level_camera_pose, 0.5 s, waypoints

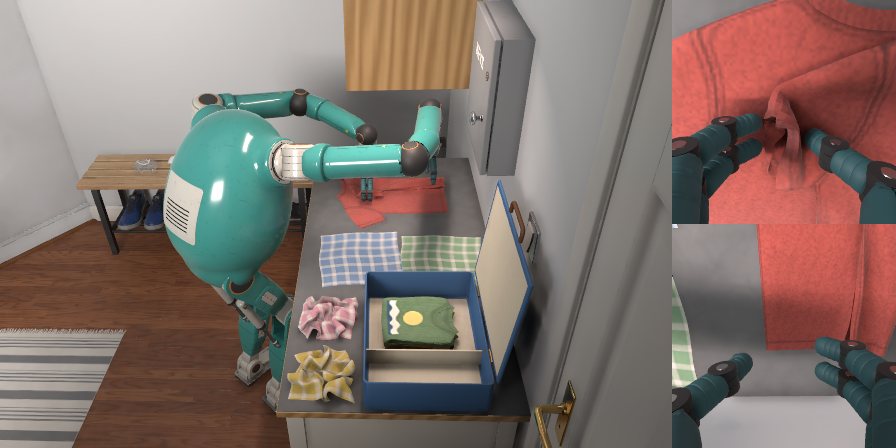R 270 1049 1683, 7 100 0, 0 0 100, 50, tips 0 -34 145, 12 33 147, -12 33 147. L 58 1164 1754, -1 100 1, 7 -1 100, 34, tips 0 26 145, 12 -26 146, -12 -26 146. Base. Camera 1187, -3 59 80, 100 4 0
R568762671507600500500500600050t500500500i500500500m500500500 L514791688499600501507499600034t500500500i500500500m500500500 B500500500

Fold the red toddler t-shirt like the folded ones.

L515791690499600501507499600020t500492500i500507500m500507500
